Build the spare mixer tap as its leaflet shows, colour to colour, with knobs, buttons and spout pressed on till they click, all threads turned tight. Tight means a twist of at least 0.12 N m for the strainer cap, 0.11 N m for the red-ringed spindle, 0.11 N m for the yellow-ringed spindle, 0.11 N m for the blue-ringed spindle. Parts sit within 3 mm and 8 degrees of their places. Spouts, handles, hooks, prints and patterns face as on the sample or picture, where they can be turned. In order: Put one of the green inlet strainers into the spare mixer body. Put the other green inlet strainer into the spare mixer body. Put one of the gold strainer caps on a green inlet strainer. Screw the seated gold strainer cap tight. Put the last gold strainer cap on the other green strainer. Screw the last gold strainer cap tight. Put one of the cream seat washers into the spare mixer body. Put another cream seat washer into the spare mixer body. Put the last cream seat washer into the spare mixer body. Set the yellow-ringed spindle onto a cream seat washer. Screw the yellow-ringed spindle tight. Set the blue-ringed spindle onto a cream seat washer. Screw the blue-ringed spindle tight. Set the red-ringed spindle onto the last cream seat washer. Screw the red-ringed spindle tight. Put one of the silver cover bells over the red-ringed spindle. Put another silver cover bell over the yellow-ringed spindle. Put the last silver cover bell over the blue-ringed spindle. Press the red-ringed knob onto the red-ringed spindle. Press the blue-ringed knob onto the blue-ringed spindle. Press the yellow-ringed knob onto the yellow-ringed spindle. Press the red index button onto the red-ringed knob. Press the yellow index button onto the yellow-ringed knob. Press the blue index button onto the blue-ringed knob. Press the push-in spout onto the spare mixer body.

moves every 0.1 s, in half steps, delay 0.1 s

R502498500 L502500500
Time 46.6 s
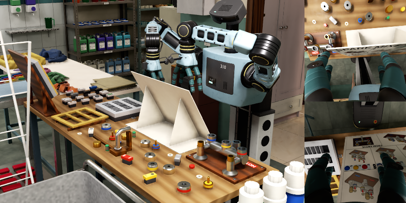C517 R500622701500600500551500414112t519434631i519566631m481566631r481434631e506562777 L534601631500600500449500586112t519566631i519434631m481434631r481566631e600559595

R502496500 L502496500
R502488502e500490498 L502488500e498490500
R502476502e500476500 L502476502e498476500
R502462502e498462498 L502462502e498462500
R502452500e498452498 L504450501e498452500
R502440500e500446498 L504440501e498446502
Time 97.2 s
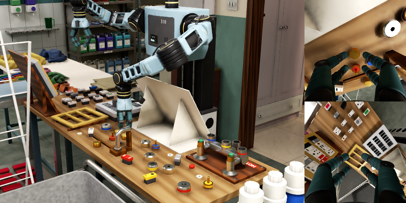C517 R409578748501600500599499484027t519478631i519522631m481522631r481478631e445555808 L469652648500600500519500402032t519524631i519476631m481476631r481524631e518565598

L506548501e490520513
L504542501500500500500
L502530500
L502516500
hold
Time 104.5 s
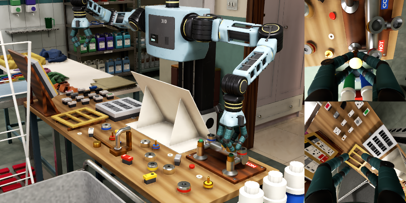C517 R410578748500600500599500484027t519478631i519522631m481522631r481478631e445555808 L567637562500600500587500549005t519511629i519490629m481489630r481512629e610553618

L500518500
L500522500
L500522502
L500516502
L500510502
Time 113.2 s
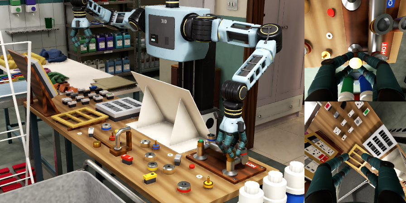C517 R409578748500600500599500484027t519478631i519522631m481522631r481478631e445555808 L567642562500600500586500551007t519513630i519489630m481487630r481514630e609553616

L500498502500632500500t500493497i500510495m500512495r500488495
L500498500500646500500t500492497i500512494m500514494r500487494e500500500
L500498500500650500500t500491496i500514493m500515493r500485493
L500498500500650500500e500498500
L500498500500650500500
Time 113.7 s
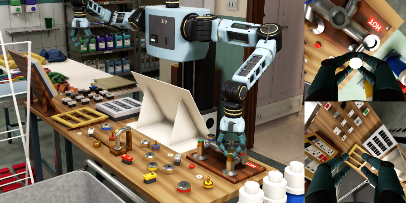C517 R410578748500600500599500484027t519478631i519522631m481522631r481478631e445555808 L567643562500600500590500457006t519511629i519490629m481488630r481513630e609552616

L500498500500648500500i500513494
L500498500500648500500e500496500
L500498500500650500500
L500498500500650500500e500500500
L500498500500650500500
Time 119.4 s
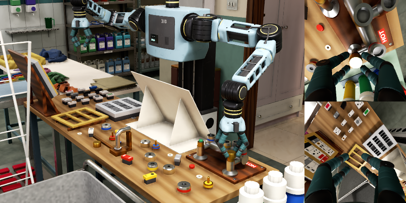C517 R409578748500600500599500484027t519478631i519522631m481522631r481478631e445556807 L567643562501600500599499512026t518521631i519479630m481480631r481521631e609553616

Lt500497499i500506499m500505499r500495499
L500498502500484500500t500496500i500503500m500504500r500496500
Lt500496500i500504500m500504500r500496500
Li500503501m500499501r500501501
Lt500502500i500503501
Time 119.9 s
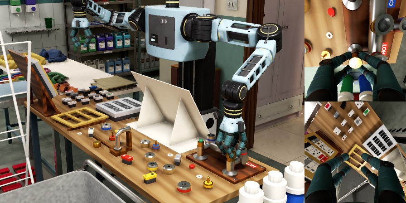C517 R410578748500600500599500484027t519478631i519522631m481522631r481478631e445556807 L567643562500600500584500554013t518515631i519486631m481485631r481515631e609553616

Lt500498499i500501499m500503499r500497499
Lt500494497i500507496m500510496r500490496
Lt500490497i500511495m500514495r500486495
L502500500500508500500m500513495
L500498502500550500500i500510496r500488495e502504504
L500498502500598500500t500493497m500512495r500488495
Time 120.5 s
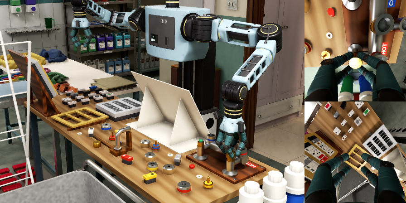C517 R410578748500600500599500484027t519478631i519522631m481522631r481478631e445556807 L567643562500600500585500553007t519512630i519488630m481487630r481513630e609553616

L500498502500632500500m500511496r500489496
L500498500500646500500i500511496m500513495r500487495e498496496
L500498500500648500500t499492497i500512495m500514494r500486494
L500498500500650500500t499491496i500514494m500516493r500484493e500498500
L500498500500650500500
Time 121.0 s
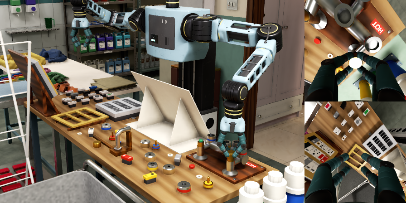C517 R410578748500600500599500484027t519478631i519522631m481522631r481478631e445556807 L567643562500600500595500467006t519511630i519489630m481488630r481513630e609552616

L500498500500650500500e500498500
L500498500500650500500
L500498500500648500500e500498500
L498498502498648500500
L498498502498650500500e500498500
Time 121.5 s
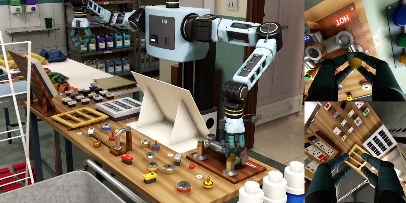C517 R410578748500600500599500484027t519478631i519522631m481522631r481478631e445556807 L568643562500600500523500403006t519511630i519489630m481488630r481512630e608551615

L498498502498650500500
L498498502500650500500e498502498
L498498502500648498500
L498498502500650500500
L500498502500650500500e500496500
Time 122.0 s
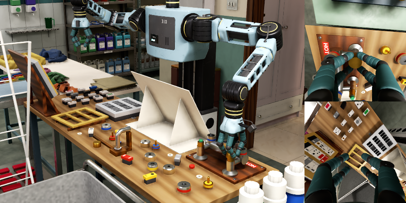C517 R410578748500600500599500484027t519478631i519522631m481522631r481478631e445556807 L568643562500600500416500445005t519511630i519489630m481488630r481512630e608551615

L500498502500650500500
L500498502500648500500e500502502
L500498502500648500500
L500498502500648500500
L500498502500650500500e500500502
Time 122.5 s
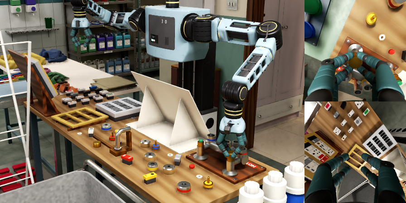C517 R410578748500600500599500484027t519478631i519522631m481522631r481478631e445556807 L568643562500600500414500551005t519511630i519489630m481488630r481512630e608550614

L500498502500650500500
L500498502500650500500
L500498502500650500500e500498502
L500498502500640500500m500515493
L500498502500600500500t500497499i500507497m500509496r500491496
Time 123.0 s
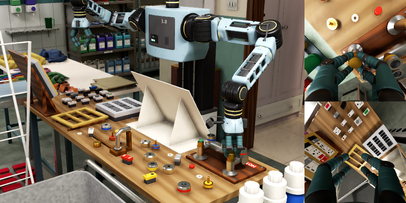C517 R410578748500600500599500484027t519478631i519522631m481522631r481478631e445556807 L567643562500600500508500600005t519511630i519489630m481488630r481512630e608549614

Lt500507501i500495500m500497500r500503500
Lt500513502i500487502m500488501r500512501
Lt499514501i500486501m500487501r500513501
Lt499511500i500487501m500487500r500513500
L500498502500500500500t500504500i500494500m500494500r500506500
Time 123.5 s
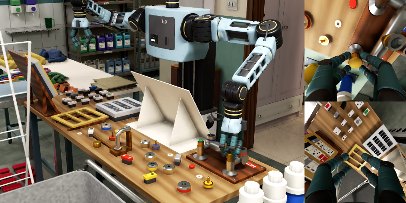C517 R410578748500600500599500484027t519478631i519522631m481522631r481478631e445556807 L567643562500600500550500587025t519521631i519480631m481480631r481520631e608549614

Li500498500m500499500r500501500
hold
hold
L502500502
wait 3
L500498500500450500500
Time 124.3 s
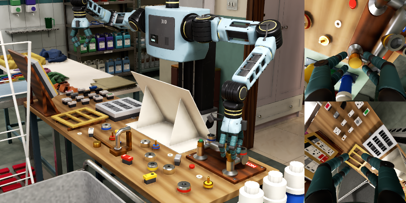C517 R409578748500600500599500484027t519478631i519522631m481522631r481478631e445556807 L567643562500600500550500587035t519525631i519474631m481475631r481525631e608549614

L500498500500400500500e498506502
L500500502500362500500
L502500502500354502500
L502500502498352502500e500504502
L500498502498352500500
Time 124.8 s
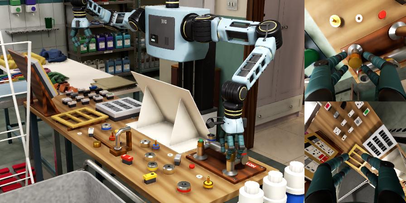C517 R409578748500600500599500484027t519478631i519522631m481522631r481478631e445556807 L567643562500600500474500597035t519525631i519474631m481475631r481525631e608550614

L500498502500352500500
L500498502500350500500e500502502
L500498500500350500500
L500500502500350500500e503510506
L502500502500352500500
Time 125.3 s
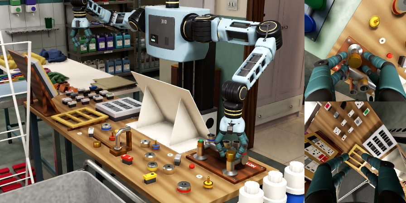C517 R409578748501600500599500484027t519478631i519522631m481522631r481478631e445556807 L567643562500600500402500519035t519525631i519474631m481475631r481525631e608550614

L502500502500352500500
L502498502500352500500e502500504
L500498502500350500500
L500498502500350500500e502504504
L500500502500350500500
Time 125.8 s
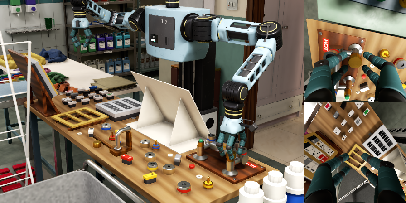C517 R410578748501600500599500484027t519478631i519522631m481522631r481478631e445556807 L567643562500600500431500428035t519525631i519474631m481475631r481525631e608551615

L500500502500352500500e500508502
L500500502500352500500
L500498502500350500500e502506504
L502500502500350500500
L500498500500350500500e502506504
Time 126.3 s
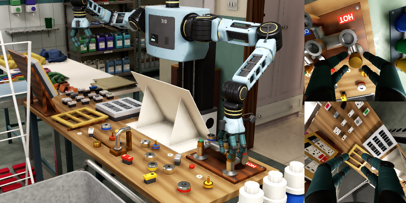C517 R410578748500600500599500484027t519478631i519522631m481522631r481478631e445556807 L567643562500600500545500411034t519525631i519475631m481475631r481525631e609551615

L500498500500352500500t500496500i500504500m500504500r500496500
L500500500500352500500t500495499i500507499m500507499r500493499e503510506
L502500502500352500500t500496500i500504500m500503500r500497500
L502500502500350500500t500494499i500508498m500509498r500491498
L502500502500358500500t500496500i500503500m500504500r500496500e500502500
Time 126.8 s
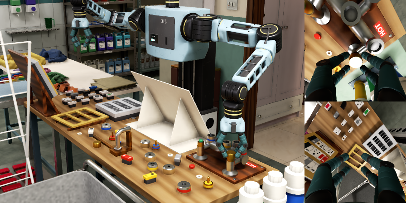C517 R409578748500600500599500484027t519478631i519522631m481522631r481478631e445556807 L567643562500600500599500489026t519521631i519479631m481480631r481520631e609553616

L500498502500400500500t500496500i500503500m500503500r500497500
L500498502500448500500t500495499i500508498m500507498r500493498
Lt500497501i500503501m500503501r500497501
Lt500496501i500503501m500503501r500501501
Lt500497501i500497502m500497501
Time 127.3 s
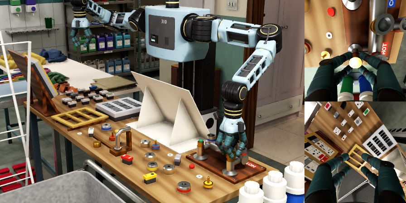C517 R410578748500600500599500484027t519478631i519522631m481522631r481478631e445556807 L567643562500600500584500553013t519515630i519486630m481486630r481515630e609553616

Lt500498499i500502499m500503499r500496499
Lt500492496i500512495m500513495r500486495
Lt500487493i500521490m500522490r500478490
Lt500485493i500523489m500524488r500476488
L500498502500508500500
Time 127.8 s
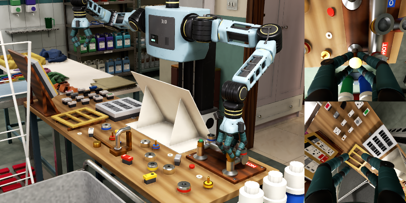C517 R410578748500600500599500484027t519478631i519522631m481522631r481478631e445556807 L567643562500600500585500553006t519511629i519489630m481489630r481512630e609553616

L500498502500548500500r500479489
L500498502500594500500t499489495i500519490e500498500
L500498502500628500500
L500498502500640500500e502500504
L500498502500642500500
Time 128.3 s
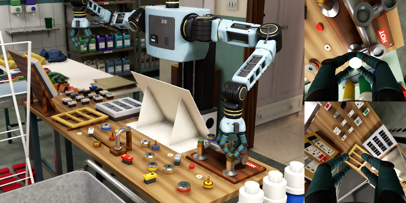C517 R410578748500600500599500484027t519478631i519522631m481522631r481478631e445556807 L567643562500600500600500502004t520510629i519490629m481490630r481512630e609553615

L500498502500644500500
L500498502500644500500e500496500
L500498500500644500500
L500498500500644500500
L500498500500644500500e500496500
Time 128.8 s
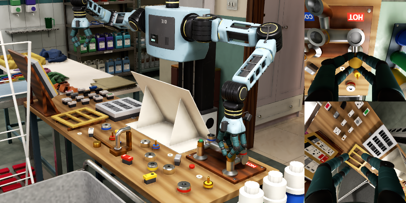C517 R410578748500600500599500484027t519478631i519522631m481522631r481478631e445556807 L567643562500600500550500413004t520510629i519490629m481490630r481512630e609552615

L500498500500644500500
L500498500500644500500
L500498500500644500500e500496500
L500498500500644500500
L500498500500644500500e500504502
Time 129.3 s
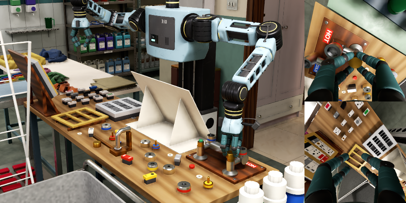C517 R410578748500600500599500484027t519478631i519522631m481522631r481478631e445556807 L568643562500600500456500410004t520510629i519490629m481490630r481512630e608551614

L498498500500636500500
L498498500500596502500
hold
hold
L498498502498502500500
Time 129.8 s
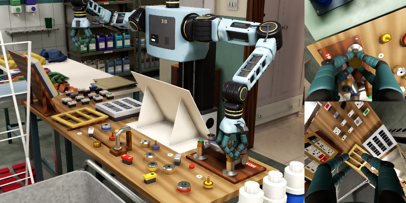C517 R410578748500600500599500484027t519478631i519522631m481522631r481478631e445556807 L568643562500600500404500473004t520510629i519490629m481490630r481512630e608550614

hold
hold
hold
L498498500500546500500
L498498500500584500500e500498500
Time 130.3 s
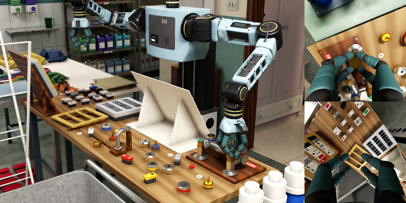C517 R410578748500600500599500484027t519478631i519522631m481522631r481478631e445556807 L568643562500600500403500475004t520510629i519490629m481490630r481512630e608550615

L498498500500582500500
L498498502500546500500
hold
hold
hold
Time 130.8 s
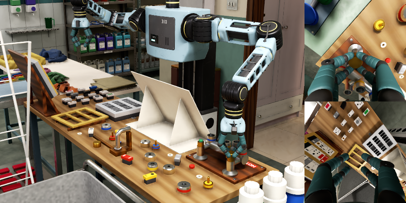C517 R410578748500600500599500484027t519478631i519522631m481522631r481478631e445556807 L568643562500600500401500516004t520510629i519490629m481490630r481512630e608550615

L498498502500546500500
L498498502500584500500e500500502
L498498502500582500500
L498498502500546500500
hold
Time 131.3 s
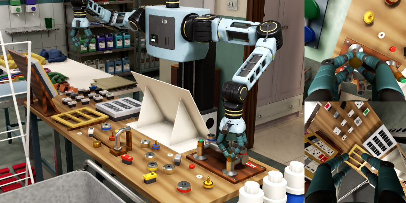C517 R410578748500600500599500484027t519478631i519522631m481522631r481478631e445556807 L568643562500600500413500549004t520510629i519490629m481490630r481512630e608550615

hold
hold
L498498502500546500500
L498498502500584500500
L498498502500582500500
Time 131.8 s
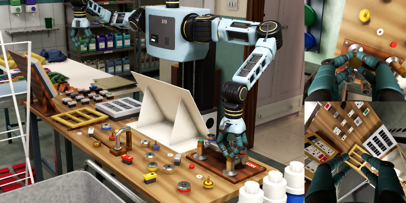C517 R410578748500600500599500484027t519478631i519522631m481522631r481478631e445556807 L568643562500600499424501565004t520510629i519490629m481490630r481512630e608550614

Le500502502
L498498502500516500500
hold
hold
L498498502500546500500
